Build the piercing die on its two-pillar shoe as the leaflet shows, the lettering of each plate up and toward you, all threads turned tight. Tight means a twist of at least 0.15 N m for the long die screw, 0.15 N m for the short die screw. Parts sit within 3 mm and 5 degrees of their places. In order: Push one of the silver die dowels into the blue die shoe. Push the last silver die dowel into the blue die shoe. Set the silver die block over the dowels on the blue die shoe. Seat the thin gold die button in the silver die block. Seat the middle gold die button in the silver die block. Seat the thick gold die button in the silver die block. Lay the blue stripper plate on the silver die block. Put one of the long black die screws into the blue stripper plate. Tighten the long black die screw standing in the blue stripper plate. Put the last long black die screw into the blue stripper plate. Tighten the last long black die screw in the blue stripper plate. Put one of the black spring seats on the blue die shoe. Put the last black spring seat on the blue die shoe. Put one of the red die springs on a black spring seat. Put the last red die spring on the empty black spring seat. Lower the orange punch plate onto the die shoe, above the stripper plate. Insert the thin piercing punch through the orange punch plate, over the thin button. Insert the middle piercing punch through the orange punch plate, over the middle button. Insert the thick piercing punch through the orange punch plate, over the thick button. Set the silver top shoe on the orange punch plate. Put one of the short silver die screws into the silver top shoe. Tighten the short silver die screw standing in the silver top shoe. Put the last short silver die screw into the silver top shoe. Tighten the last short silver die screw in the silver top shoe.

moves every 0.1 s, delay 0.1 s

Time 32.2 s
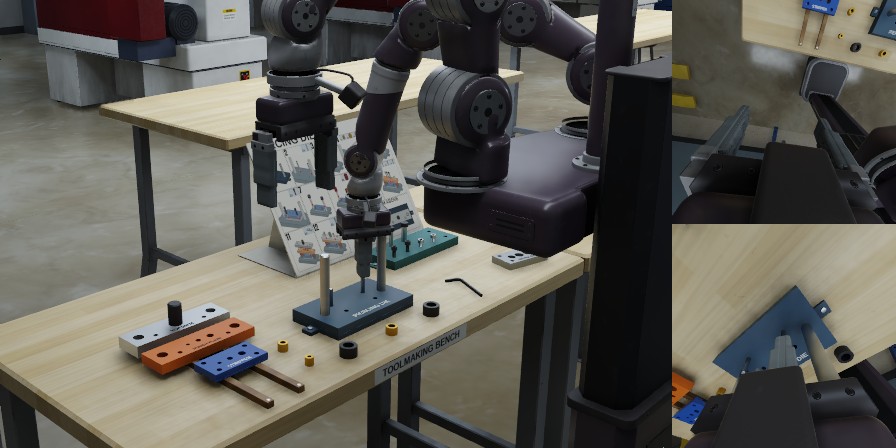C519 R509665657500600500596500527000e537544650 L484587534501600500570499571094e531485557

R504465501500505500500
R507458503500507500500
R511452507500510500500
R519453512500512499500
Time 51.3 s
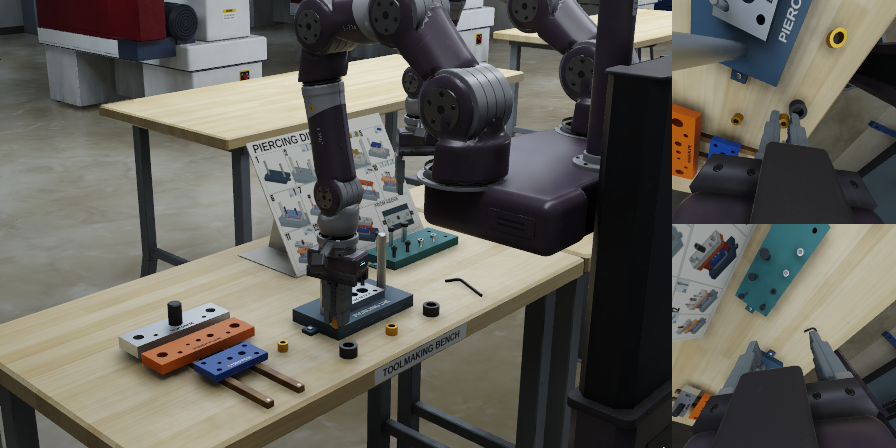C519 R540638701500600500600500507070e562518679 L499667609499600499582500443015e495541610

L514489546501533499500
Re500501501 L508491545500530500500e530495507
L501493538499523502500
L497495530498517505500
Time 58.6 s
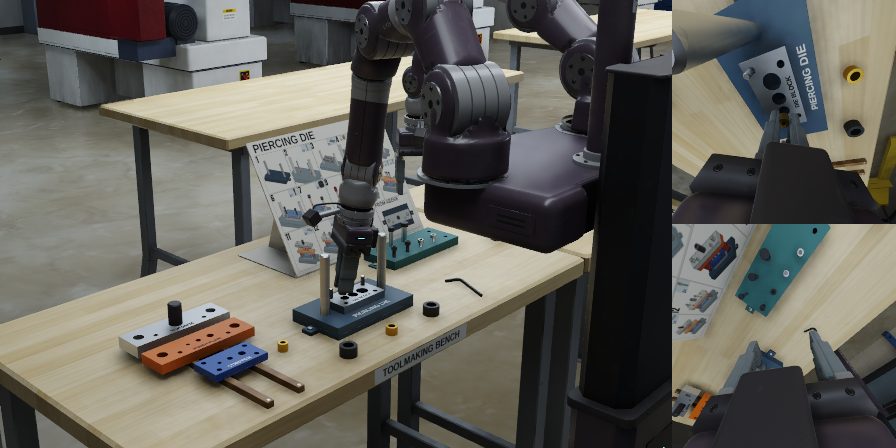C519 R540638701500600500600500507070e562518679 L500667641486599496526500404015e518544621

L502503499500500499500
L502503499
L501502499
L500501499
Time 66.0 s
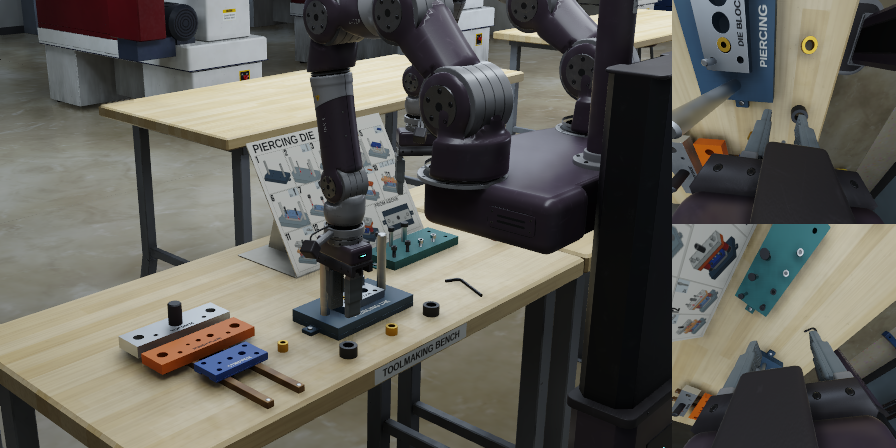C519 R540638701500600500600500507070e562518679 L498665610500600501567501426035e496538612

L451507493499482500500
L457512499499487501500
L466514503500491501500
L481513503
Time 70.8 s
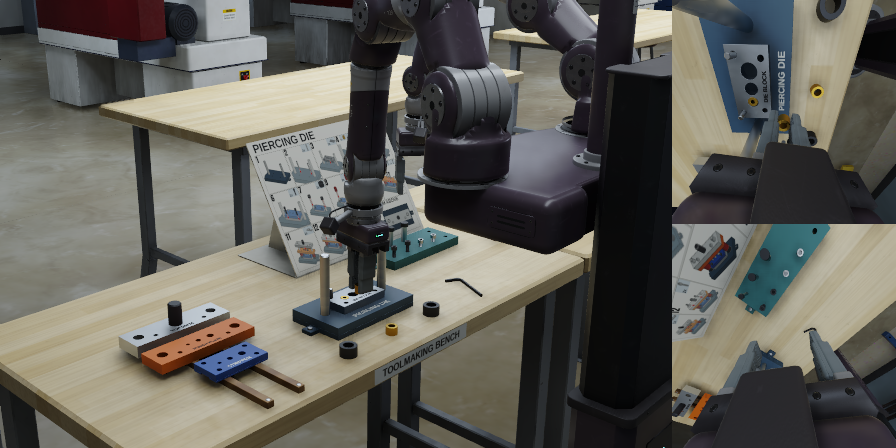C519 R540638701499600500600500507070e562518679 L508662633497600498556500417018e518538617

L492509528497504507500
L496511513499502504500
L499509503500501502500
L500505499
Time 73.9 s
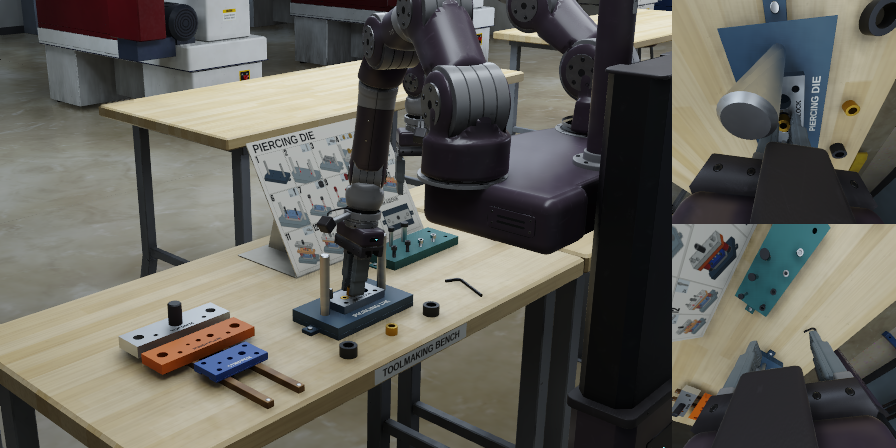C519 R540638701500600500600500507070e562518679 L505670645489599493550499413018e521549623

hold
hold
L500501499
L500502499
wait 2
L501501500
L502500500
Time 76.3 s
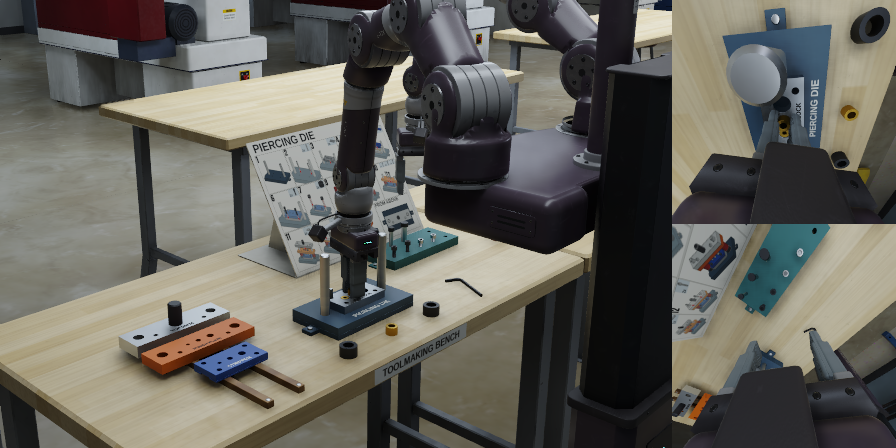C519 R540638702499600500600501507070e562518679 L505671645500600500550500413018e515548624

hold
L500499499
L500497499
hold
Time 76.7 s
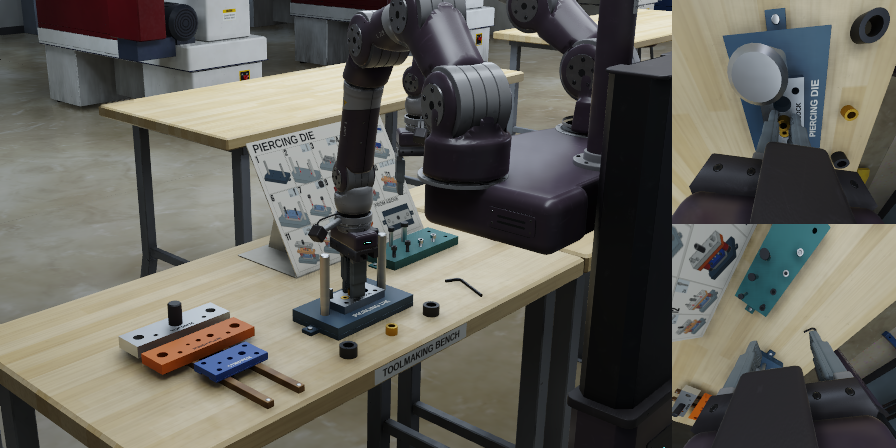C519 R540638702500600500600500507070e562518679 L505671645501600500550500413018e515548624

hold
L500498499
hold
L500499499500503500500
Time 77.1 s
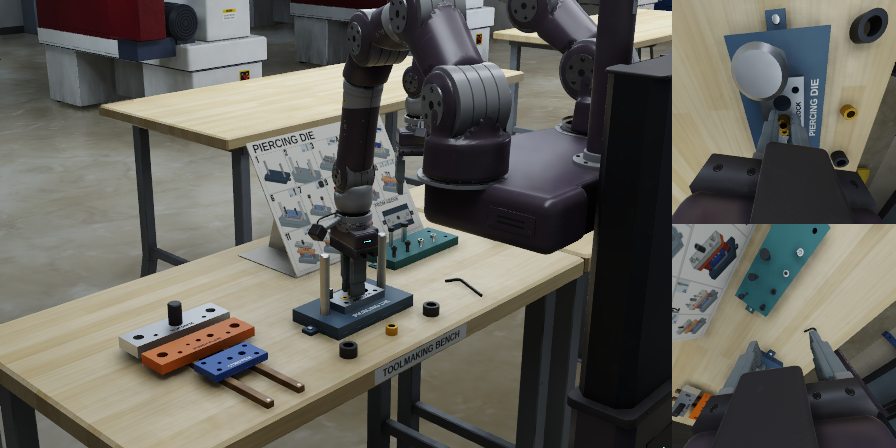C519 R540638701500600500600500507070e562518679 L505671645501600500550500413018e515548624

L500501499500517500500
L500502498500531500500
L500501498500538501500
L500500498500540501500
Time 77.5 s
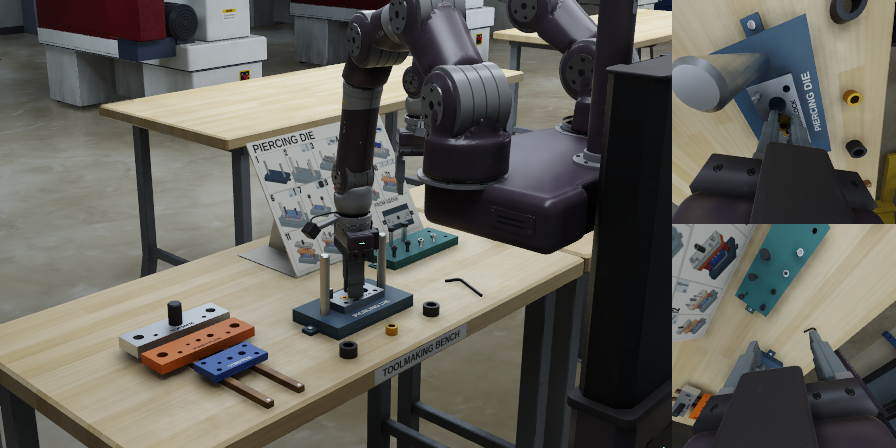C519 R540638702500600500600500507070e562518679 L505671645501600500521499402018e515548624

L500499499500540500500
L500499499500537500500
L500500499500523500500
L500501499500509500500
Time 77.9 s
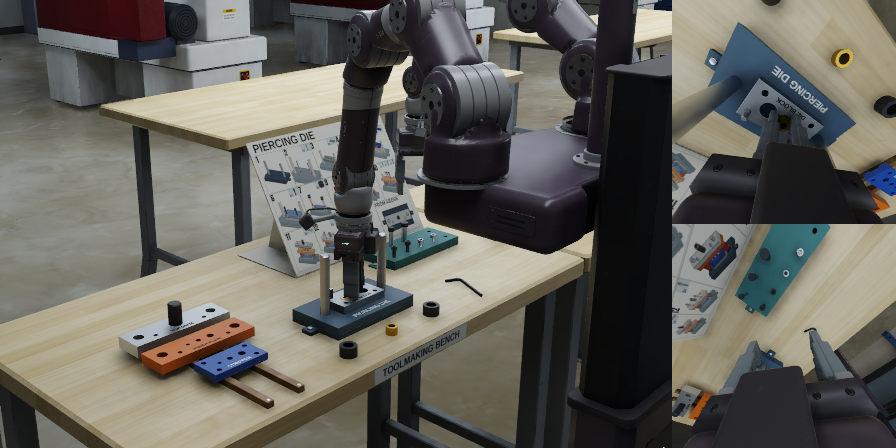C519 R540638701500600500600500507070e562518679 L505671645500600499466499406018e515548624

hold
L500502500
hold
hold
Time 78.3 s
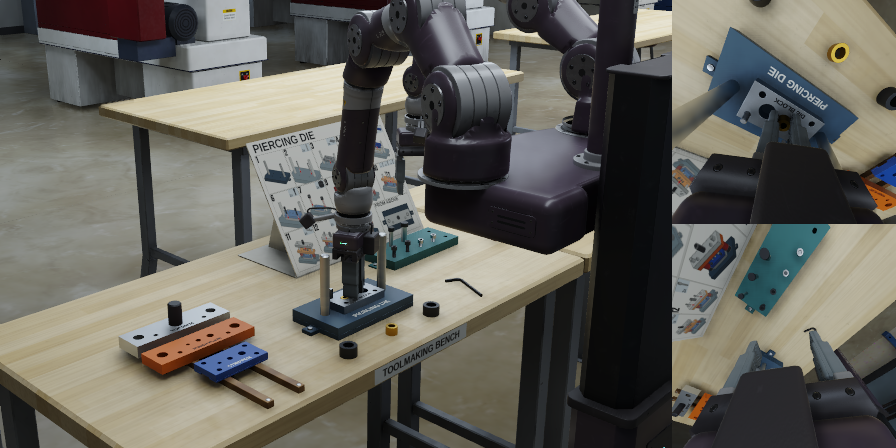C519 R540638701499600500600500507070e562518679 L505671645500600499463499407018e515548624

L500499499
L500497499
hold
hold
L500498499
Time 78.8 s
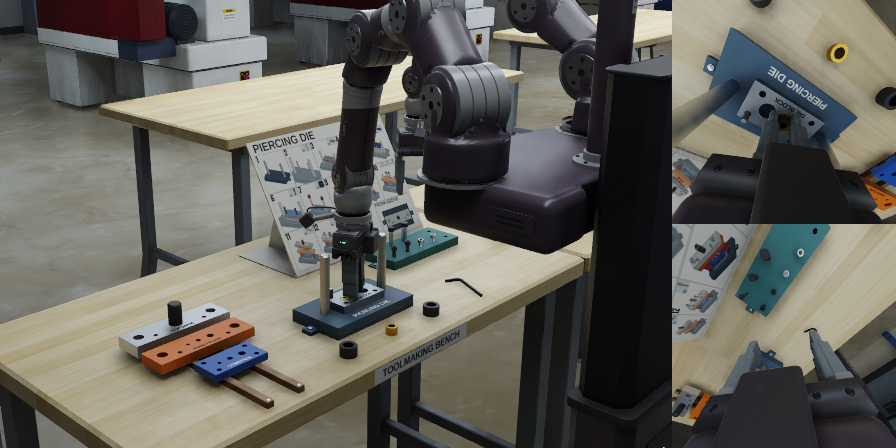C519 R540638702500600500600500507070e562518679 L505671645501600499463499407018e515548624

hold
L500498499
L500495499
L500491499501500501500
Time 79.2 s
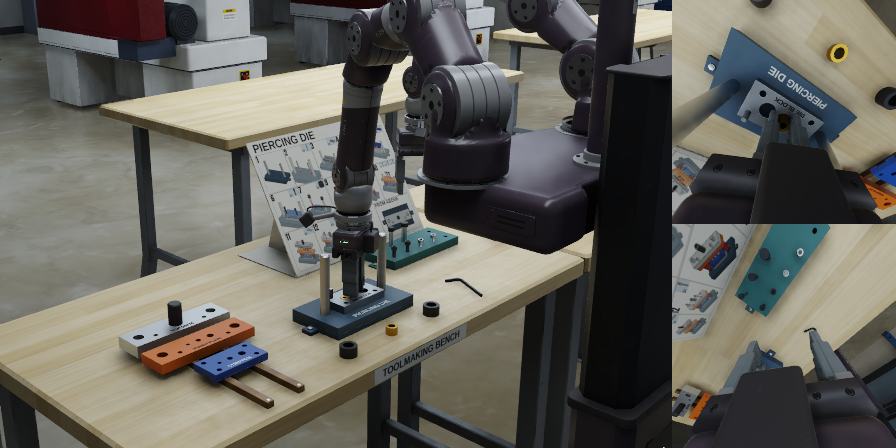C519 R540638701500600500600500507070e562518679 L505671645501600499463499407018e515547624

L499492498502500504500
L500495499502500507500
L500499500502500507500
L500500500503500507500
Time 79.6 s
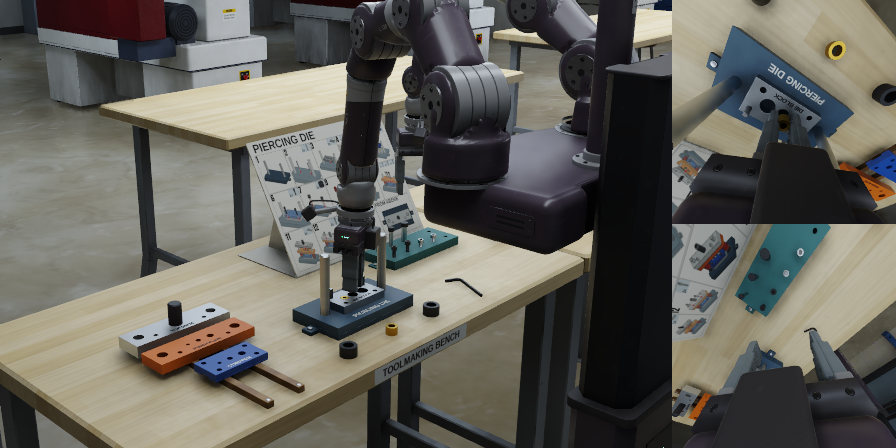C519 R540638701500600500600500507070e562518679 L505668645495600501463499407018e517545622

L500500499502500505500
L500500499501499503500
hold
L501499499501500501500
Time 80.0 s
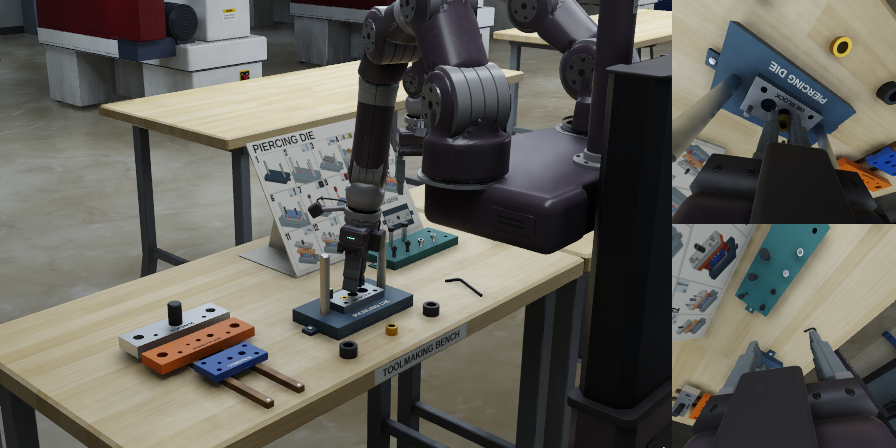C519 R540638701500600500600500507070e562518679 L505668645488599504464499407018e521546619

hold
hold
L500500499
hold
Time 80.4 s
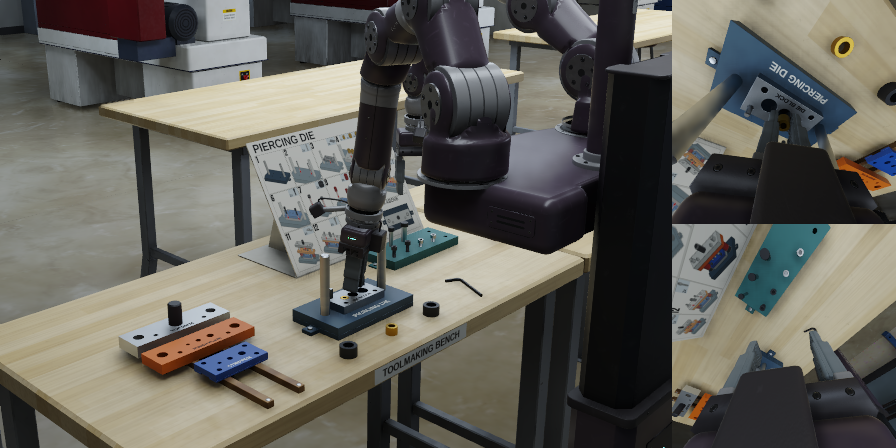C519 R540638701500600500600500507070e562518679 L505668645487599505464500407018e521546618

hold
hold
hold
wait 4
L501501498500500499500
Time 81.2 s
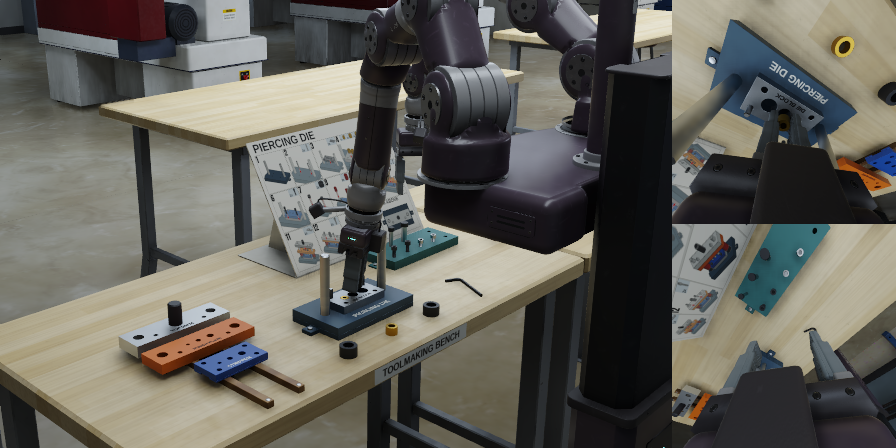C519 R540638701500600500600500507070e562518679 L505668645487599505464500407018e521547618

L501502498500500498500
L501502498
L501502499
L501502499
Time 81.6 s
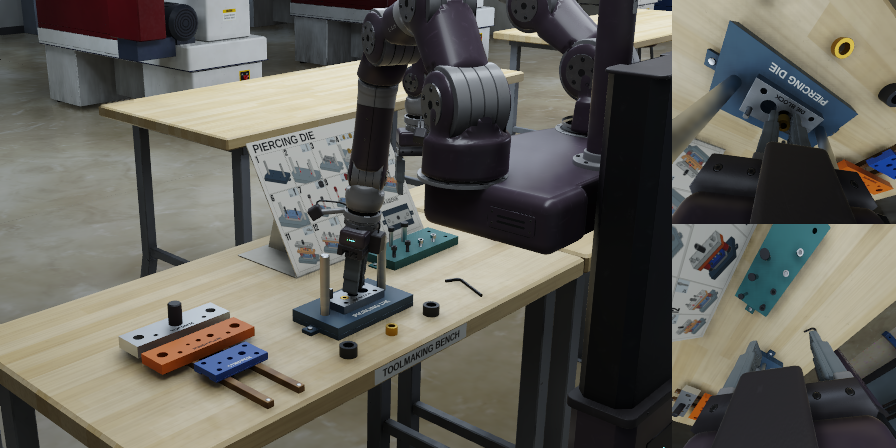C519 R540638702500600500600500507070e562518679 L505669645489599504464500407018e520547619

L501502499
L500502499
hold
L500502499
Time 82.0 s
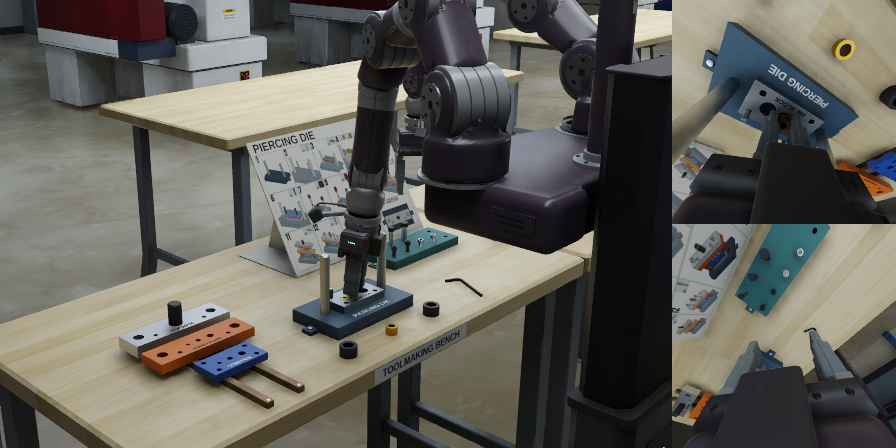C519 R540638701499600500600500507070e562518679 L505670645489599504464500407018e520548619

hold
hold
L501500499
L501499499
L502499498
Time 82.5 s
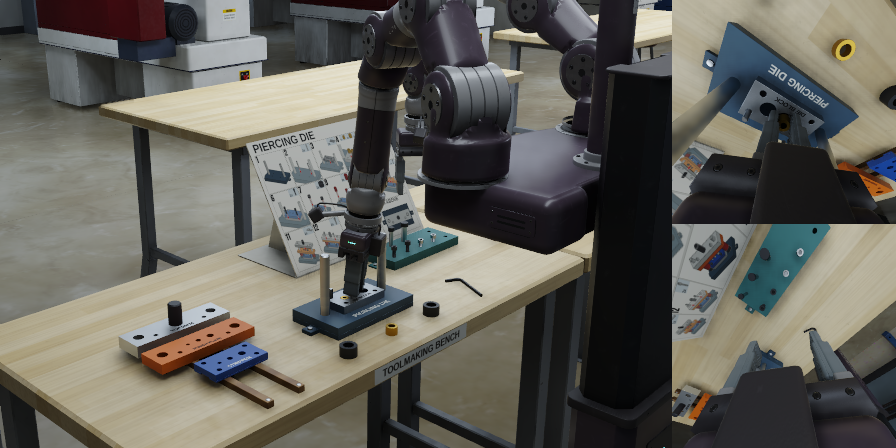C519 R540638702500600500600500507070e562518679 L505670645489599504464500407018e520548619

hold
L502499498
L502499498
L501500499
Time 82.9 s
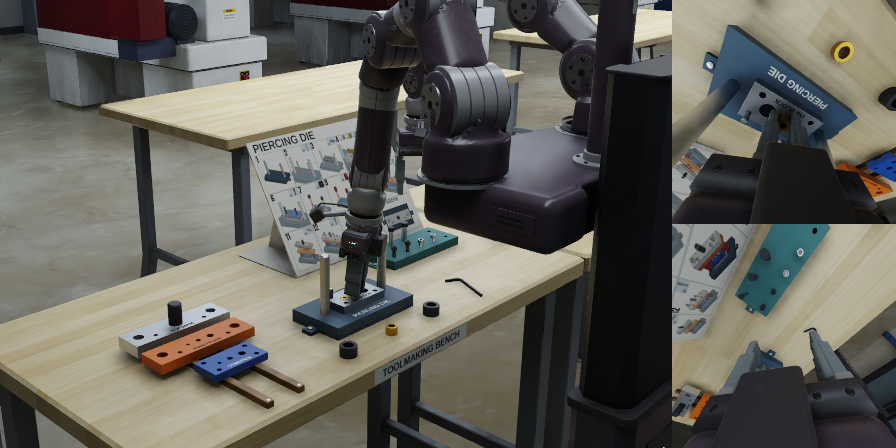C519 R540638701500600500600500507070e562518679 L506670645489599504464500407018e521548619

L501501499499500499500
L501502499499500497500
L500501499498500496500
L499501499498500495500
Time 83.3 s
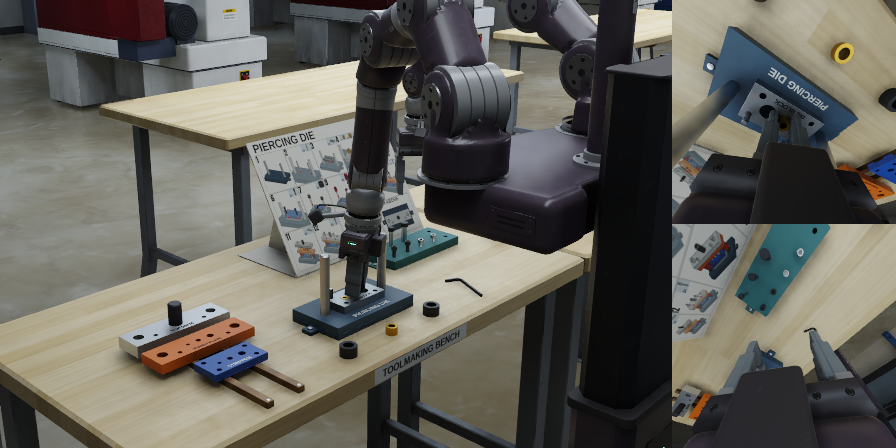C519 R540638701500600500600500507070e562518679 L506671645492600503464500407018e520548621

Re500500500 L499502499498500494500e482498520
L498502499498500494500
L498502499498500495500
L499502499499500497500
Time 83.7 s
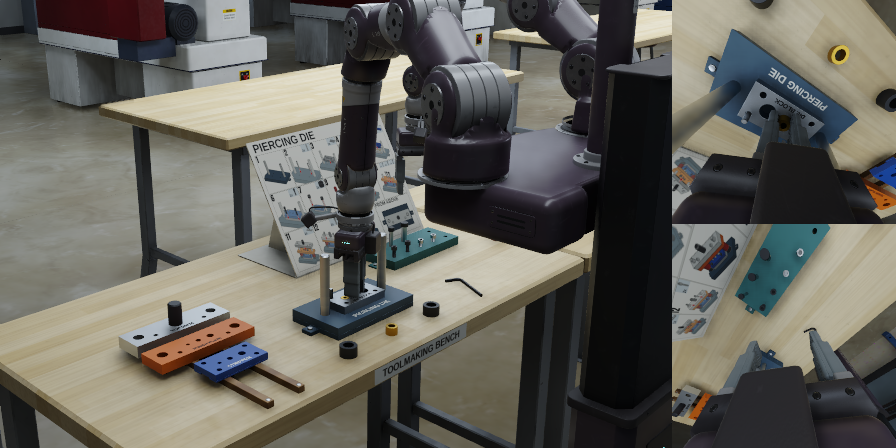C519 R540638702499600500600501507070e562518679 L506671645501600499464500407018e513546628

hold
hold
hold
L500499499
L500497499
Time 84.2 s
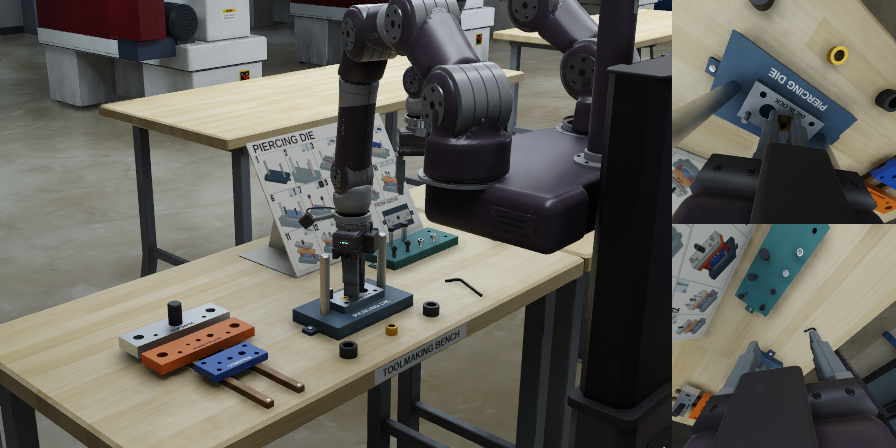C519 R540638701499600500600501507070e562518679 L506671645502600499464500407018e512546628

L500496499
L501496499
hold
hold
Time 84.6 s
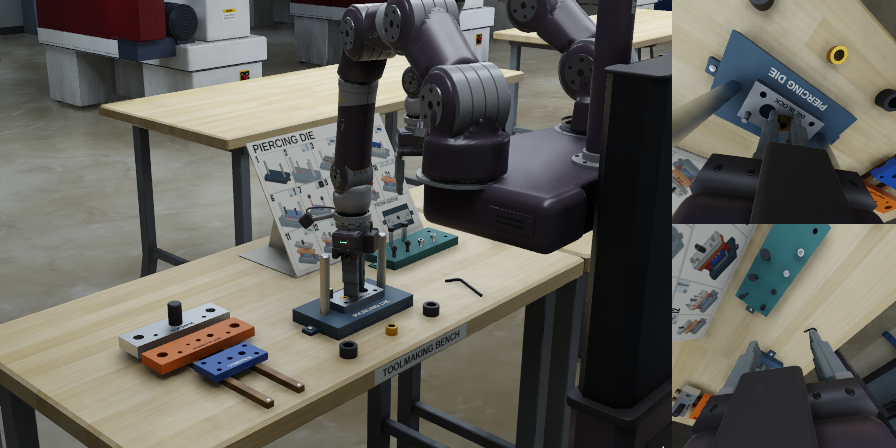C519 R540638702500600500600500507070e562518679 L506671645502600499464500407018e512546628

hold
L500498499
L500499499500500500510
L501498499500500500508
hold
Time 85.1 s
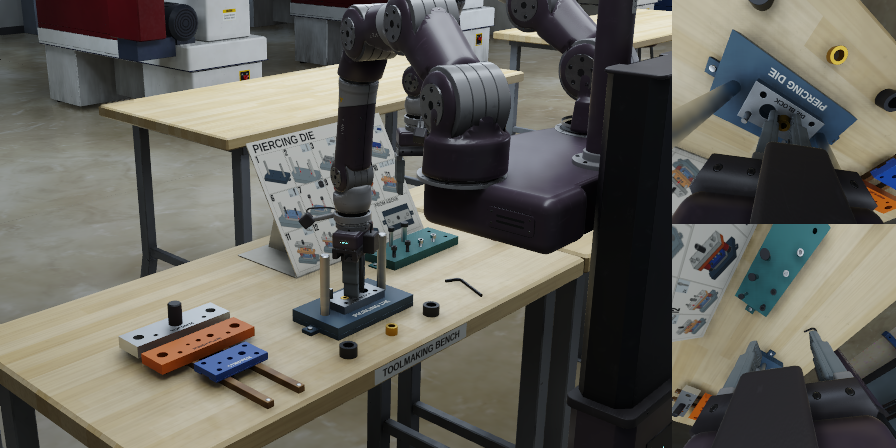C519 R540638702500600500600500507070e562518679 L506671645502600499463500407028e512546628

hold
hold
L499497499500500501500
L499493499501500501500
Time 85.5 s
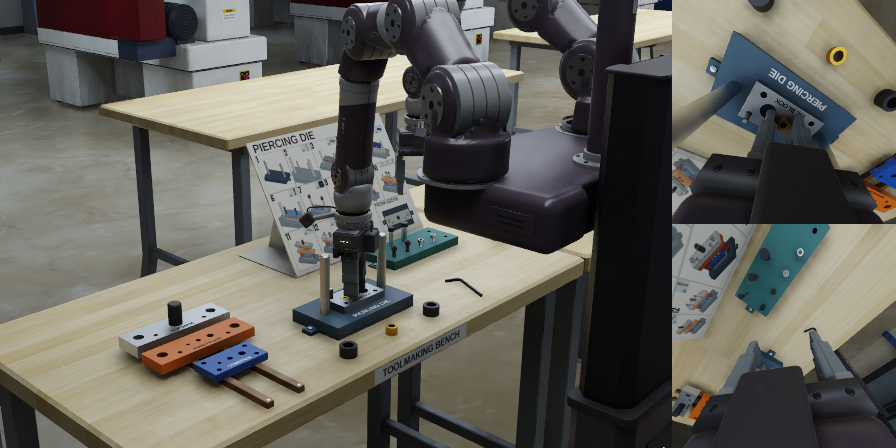C519 R540638701500600500600500507070e562518679 L506670645502600499463500407026e512546628

L500491500501500501500
L500492499501500502500
hold
L500498499500500500500
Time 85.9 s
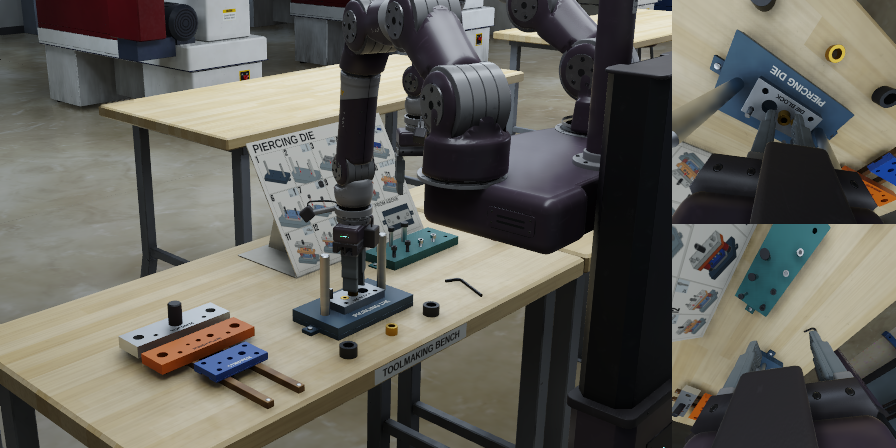C519 R540638701500600500600500507070e562518679 L505667645500600500463500407026e513543627

hold
L500500499500500500474
hold
hold
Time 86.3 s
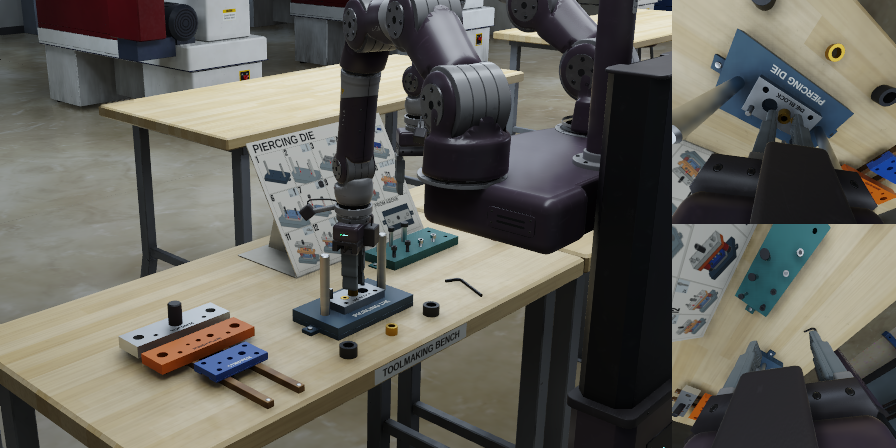C519 R540638702500600500600500507070e562518679 L505667645500600500463500407008e513543627

hold
hold
L501503499
L501507498
L501508498
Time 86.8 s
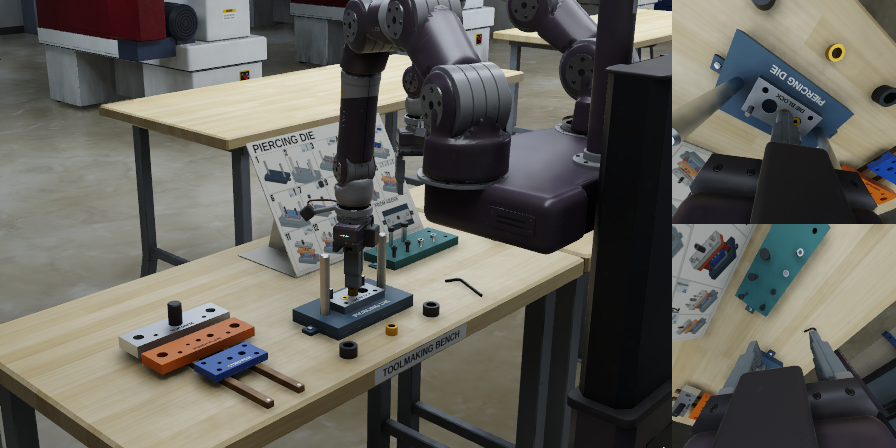C519 R540638701500600500600500507070e562518679 L505668645500600500463500407000e513543628

L500511497
L501514497
L501516497
L501518496
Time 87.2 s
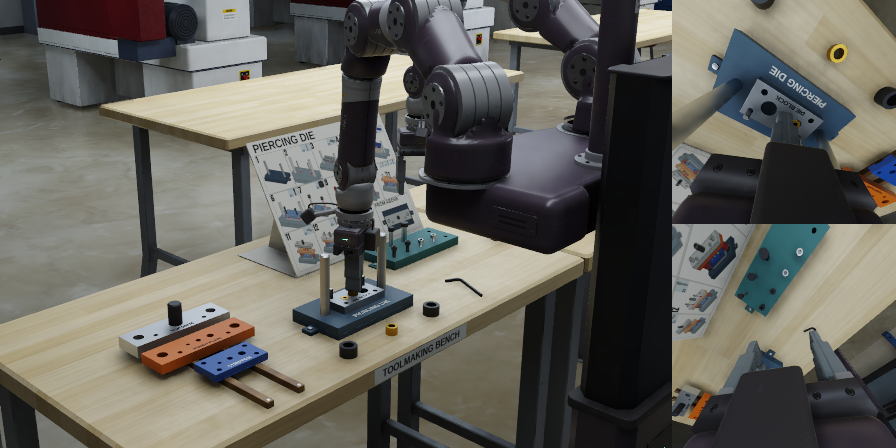C519 R540638701499600500600501507070e562518679 L505669645499600501463501407000e513545628

L501517496
L501514496
hold
L501510497
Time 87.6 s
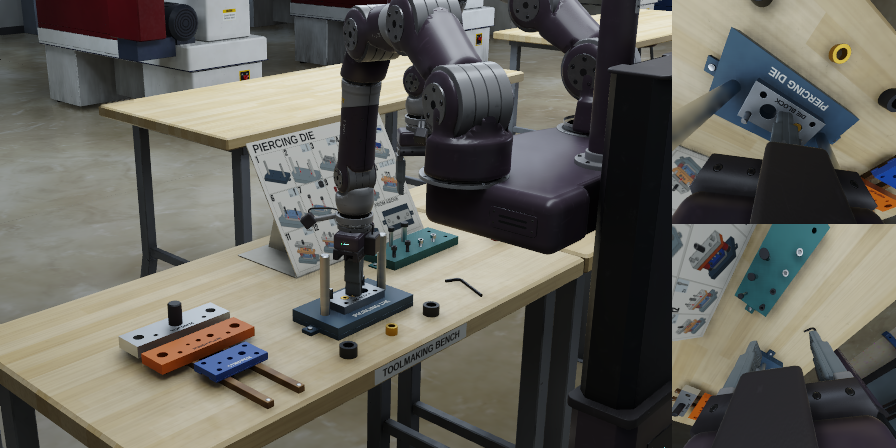C519 R540638701499600500600501507070e562519679 L505671645500600501463501407000e512547628

L500506498
L500505498
hold
hold
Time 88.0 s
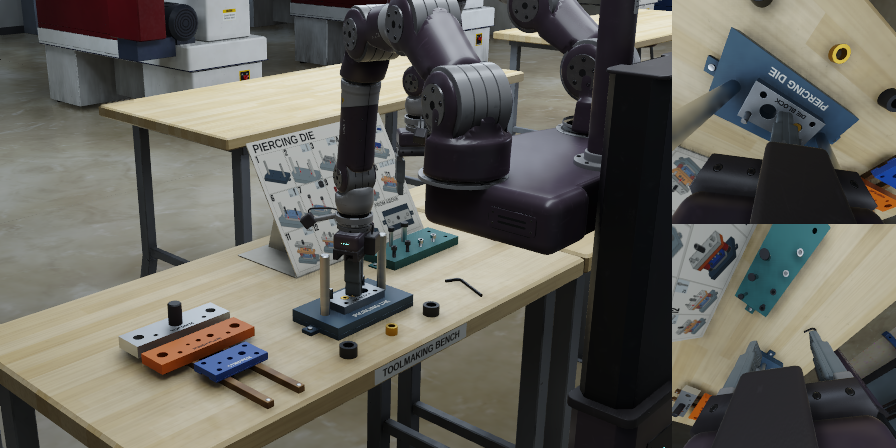C519 R540638702499600500600500507070e562519679 L505671645500600500463500407000e513546628

L500502499
L500498499500499500500
L500490499500497500500
L500479499500494500500
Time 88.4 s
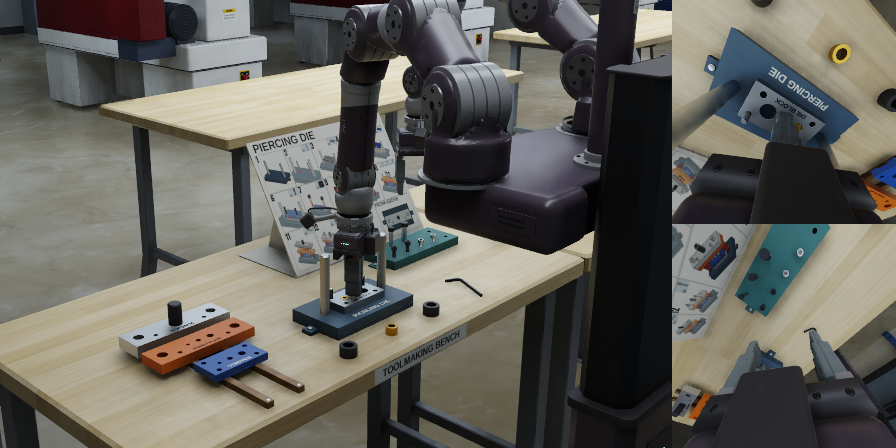C519 R540638702500600500600500507070e562518679 L505671645500600500464500407000e513546628

L499466497500486500500
R501499497500499500500 L497457495500478500500
R499498491500497500500 L494454491500471500500
R497499483500494500468 L491455488500466500500
